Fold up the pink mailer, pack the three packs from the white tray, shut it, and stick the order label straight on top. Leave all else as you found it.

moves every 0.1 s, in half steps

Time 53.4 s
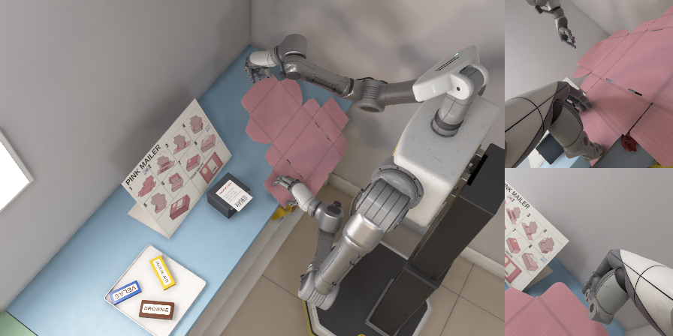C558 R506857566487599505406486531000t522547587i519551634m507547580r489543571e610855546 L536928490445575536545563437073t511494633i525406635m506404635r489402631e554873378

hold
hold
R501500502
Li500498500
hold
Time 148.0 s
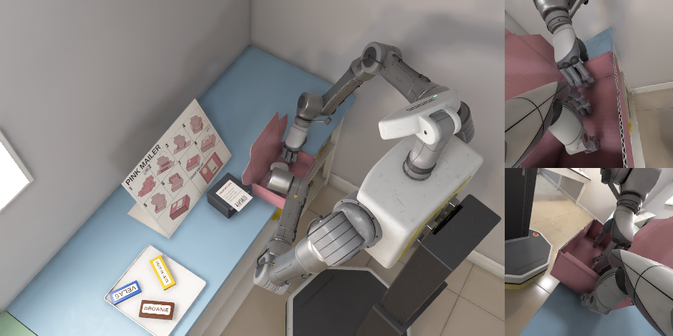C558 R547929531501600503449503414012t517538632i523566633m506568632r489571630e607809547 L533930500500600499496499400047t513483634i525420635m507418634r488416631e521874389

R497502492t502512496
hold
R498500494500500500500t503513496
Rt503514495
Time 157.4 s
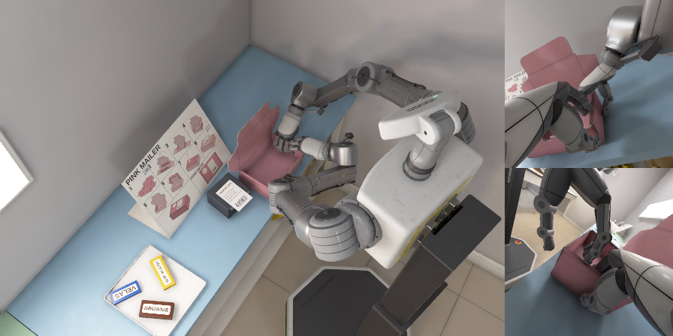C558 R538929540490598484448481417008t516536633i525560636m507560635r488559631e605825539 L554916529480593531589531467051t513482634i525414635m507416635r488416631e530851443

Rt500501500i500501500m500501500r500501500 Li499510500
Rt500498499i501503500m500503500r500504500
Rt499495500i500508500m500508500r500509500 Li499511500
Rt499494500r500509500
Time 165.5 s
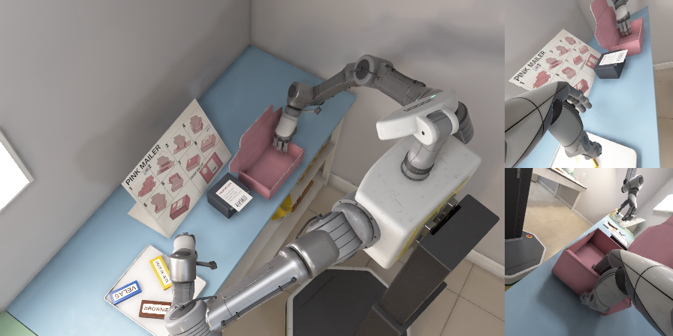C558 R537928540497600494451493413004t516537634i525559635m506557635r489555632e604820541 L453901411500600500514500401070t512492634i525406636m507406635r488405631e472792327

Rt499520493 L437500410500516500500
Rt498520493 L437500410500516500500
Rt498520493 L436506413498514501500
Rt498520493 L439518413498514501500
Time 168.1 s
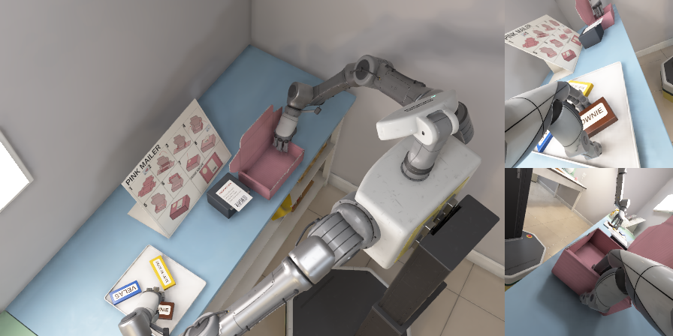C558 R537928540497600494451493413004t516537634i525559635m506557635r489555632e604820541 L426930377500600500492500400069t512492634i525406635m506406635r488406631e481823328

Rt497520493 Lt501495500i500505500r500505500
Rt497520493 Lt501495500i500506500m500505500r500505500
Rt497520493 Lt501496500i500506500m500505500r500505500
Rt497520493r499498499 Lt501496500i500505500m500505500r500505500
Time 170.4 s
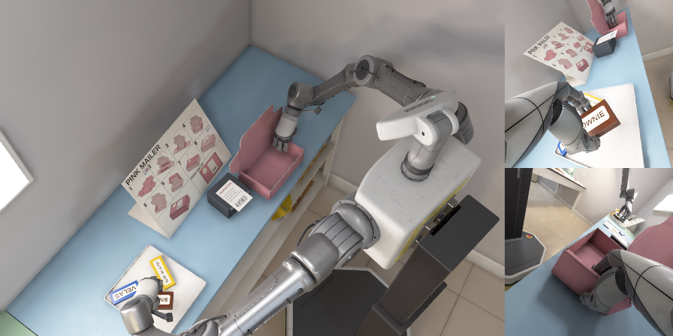C558 R538928540497600494451493413004t516537634i525558635m506557635r488555632e604820541 L430906381500600500503500400049t513483634i525417635m507417635r488416631e480800318

Rt496520493 L565472582502482499500t502473494
Rt495520493 L570488588502484499500t502473494
Rt495520493 L571492590501484502500t502473494
Rt495520493 L571492590501484502500t502473494
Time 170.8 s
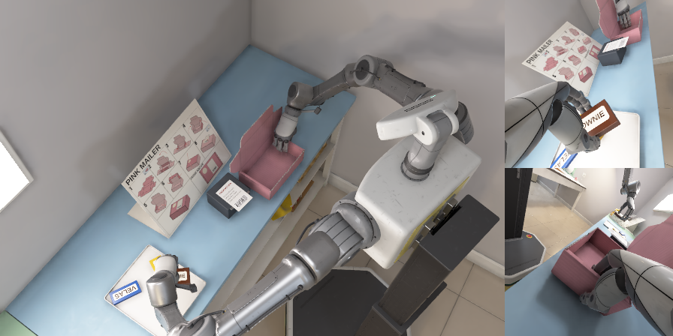C558 R537928540497600494451493413004t516537634i525558635m506557635r488555632e604820541 L443903399500600499516499401049t513483634i525417635m507417635r488416631e478795319

Rt495520492 L572492589502486499500t501473494
Rt495520492 L573494591502486499500t501473494
Rt495520493 L572494592502486499500t501473494
Rt495520493 L571492590500484500500t501473494
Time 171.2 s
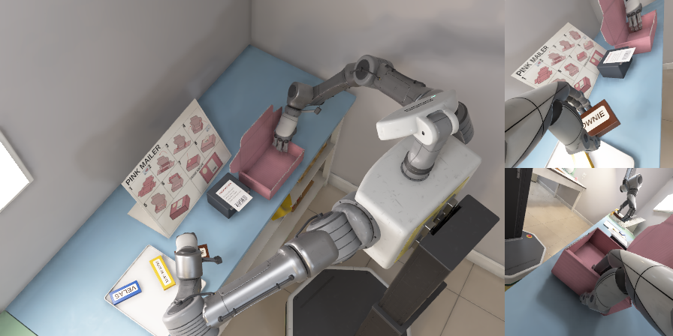C558 R537928540497600494451493413004t516537634i525558635m506557635r488555632e604820541 L458902418500600500527500404049t513483634i525417635m507417635r488416631e470792331

Rt495520493i498489495 L571492587500486500500t501473494e461508580
Rt495520493 L572494585500486500500t501473494e467522581
Rt495520493 L573494586500486500500t501473494e473534582
Rt495520493 L574494588500484500500t501473494e477544586
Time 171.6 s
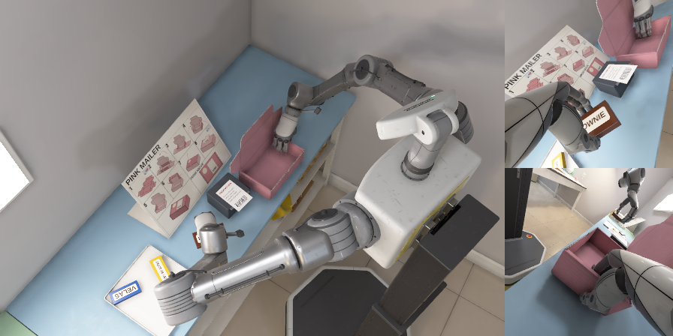C558 R537928540497600494451493413004t516537634i525558635m506557635r488555632e604820541 L472901437501600500537500407049t513483634i525417635m507417635r488416631e463796347

Rt495520493i498490496 L572494589501484502500t501473494e482550590
Rt495520493 L571494590498484501500t501473494
Rt494520493 L571494590498486501500t501473494
Rt494520493 L571496590501486502500t501473494e502558606
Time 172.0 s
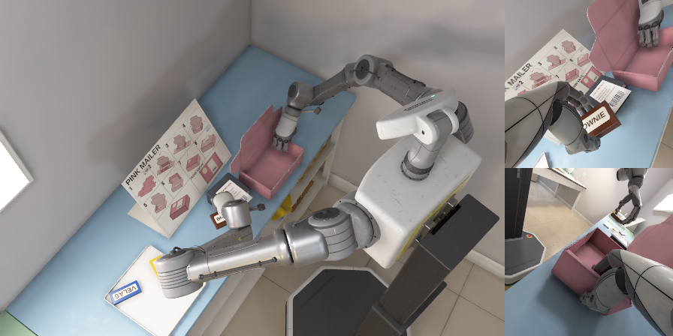C558 R537928540496600494451493413004t516537634i525558635m506557635r488555632e604820541 L486901455500600499548499412049t513483634i525417635m507417635r488416631e460806366

Rt494520493 L572498592501484502500t501473494e508558612
Rt494520493 L569500591500482500500t501473494e518556615
Rt494520493 L567502592500482500500t501473494e528556616
Rt494520493 L566504593501482502500t501473494e537554615
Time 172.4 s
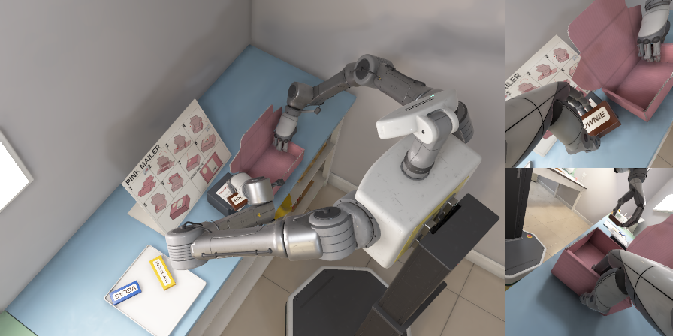C558 R537928541496600494451493413004t516537634i525558635m506557635r488555632e604820541 L500901475501600499558499419049t513483634i525417635m507417635r488416631e463818389

Rt494520493 L566506593501480502500t501473494e544552615
Rt494520493 L564506594501480502500t501473494e553548614
Rt494520493 L563508593501480502500t501473494e561544608
Rt494520493 L563508593501480502500t501473494e568538604
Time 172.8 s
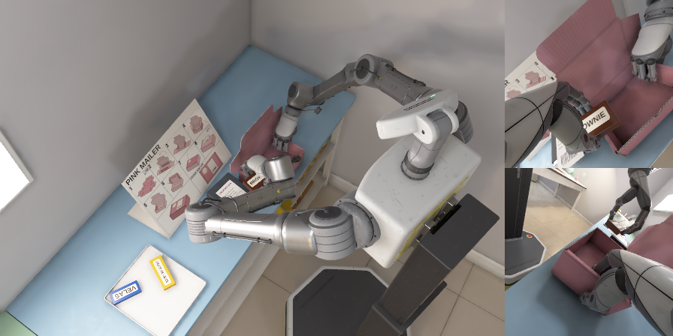C558 R538928541496600494451493413004t516537634i525558635m506557635r488555632e605820542 L513903494500600499569499428049t513483634i525417635m507417635r488416631e474828412

Rt494520493 L563508593501480502500t501473494r501504500e574534600
Rt493520493 L560508592502480499500t501473494e581530595
Rt493520493 L555508584502480499500t501473494e578522583
Rt493520493 L534504549t501473494
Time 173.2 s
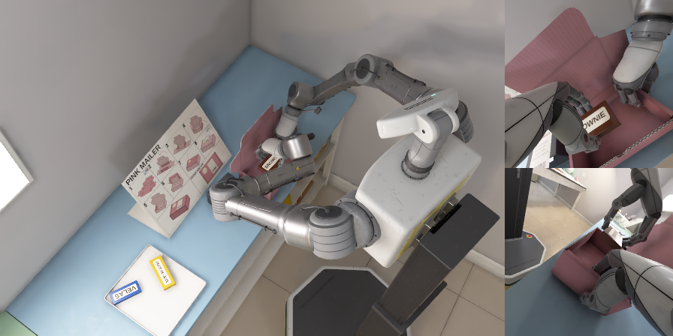C558 R538928541496600494451493413004t516537634i525558635m506557635r488555632e605820542 L525906514501600499579499439049t513482634i525417635m507417635r489416632e490834431

Rt493520493 L513498516t501473494
Rt493520493 Lt501473494
Rt493520493 Lt501473494
Rt493520493 L498500497501500502500t501473494
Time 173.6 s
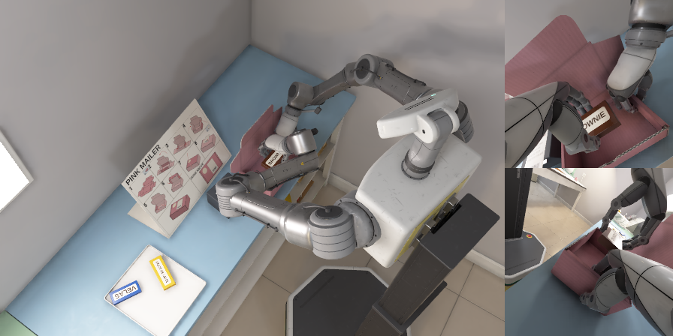C558 R538928541496600494451493413004t516537634i525558635m506557635r488555632e605820542 L527906516500600500580499440049t513483634i525417635m507417635r489416632e492835433

Rt493520493 Lt501473494
Rt493520493 L498520501t501473494
Rt493520493m500497499 L497550502500498500500t501473494
Rt493520493 L494574502t501473494e529530500
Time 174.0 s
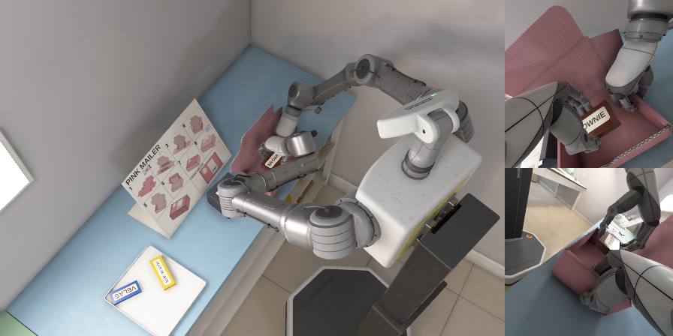C558 R538928541496600494451493413004t516537634i525558635m506557635r488555632e605820542 L526911517500600499580500441049t513482634i525417635m507417635r489416632e494837433

Rt493520492m500497498 L495580503502498499500t501473494e532532501
Rt493520492 L494570502502498499500t501473494e530528502
Rt493520492 L497554499t501473494
Rt493520493 L499536498t501473494
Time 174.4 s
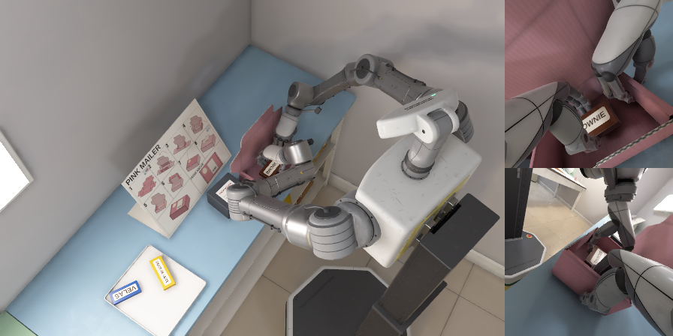C558 R538928541496600494451493413004t516537634i525558635m507557635r488555632e605820542 L525926518500600499581499442049t513483634i525417635m507417635r489416632e500843433

Rt493520493i498489495 L501526497t501473494
Rt493520493 L499514498t501473494
Rt493520493m500497499 L498508497t501473494i499514498
Rt493520493 Lt501473494m500507499
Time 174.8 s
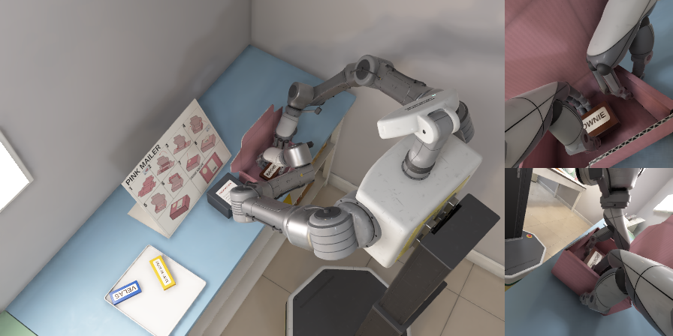C558 R538928541496600494451493413005t516536634i524558635m507557635r488555632e604820541 L525929518500600500581500442049t513483634i525418635m507417634r489417632e502845433

Rt493520493 Lt501473494
Rt493520493 Lt501474494i499513498m500506499
Rt493520493 Lt500487498i500506499m500503499r500502500
Rt493521493 L499506496t500500501i500499500m499500500r500499500
Rt493521493 Lt500500501m500499500
Rt493520493 Lt500501500i500499500m500499500r500499500
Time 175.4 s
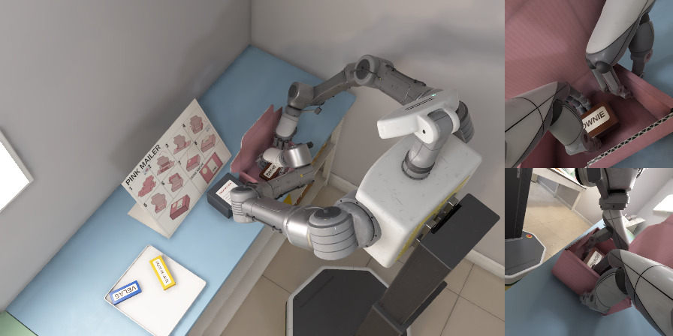C558 R538928541496600494451493413005t516537634i524558635m507557635r488555632e604820541 L525930518500600500581500442053t513485634i525417635m506416635r489416632e502845433

Rt493520493 Li500499500m500499500r500499500
Rt493520493 Lt500501499i500498500m500498500r500498500
Rt493520493 Lt499504499i500494500m500495500r500494500
Rt493520493 Lt499506500i500490501m500493501r500493500
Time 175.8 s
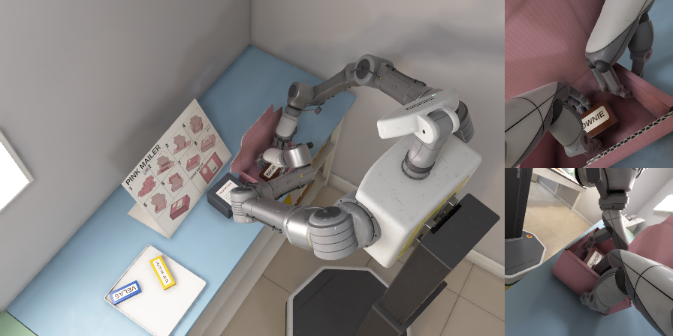C558 R538928541496600494451493413004t516537634i524558635m507557635r488555632e605820541 L525930518500600500581500442058t512488633i525415635m507412635r489412632e502845433

Rt493520493 Lt499504500i500489500
Rt493520493 Lt500501500i500490500
Rt493520493 Lt500499500
Rt493520493 Li500501500
Rt493520493 Li500504500
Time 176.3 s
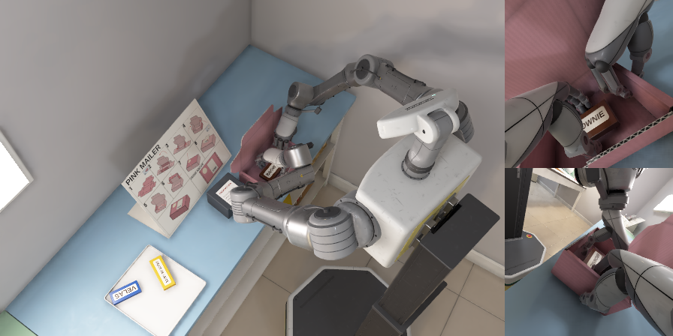C558 R538928541496600494451493413005t516537634i524558635m507557635r488555632e604820541 L525930518500600500581500442067t512490634i525404635m507410635r489408632e502845433

Rt493520493 Lm500497500
Rt493520493
Rt493520493 L498498497
Rt493520493 Li500501500m500497501
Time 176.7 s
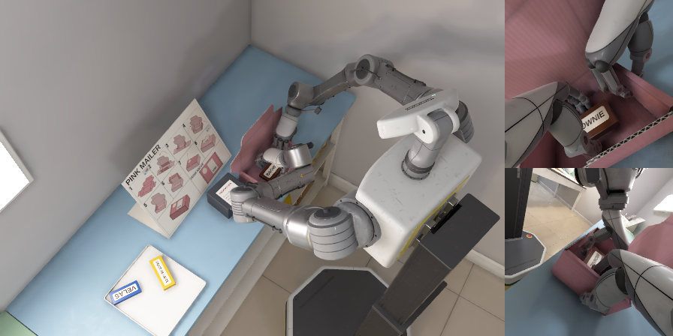C558 R538928541496600494451493413004t516537634i524558635m507557635r488555632e604820541 L525930518500600500581500442066t512490634i525408635m507408635r489408632e502845433

Rt493520493 L499496498
Rt493520493 L501484497
Rt493520493 L502464496
Rt493520493 L504442495m500501500e477474505
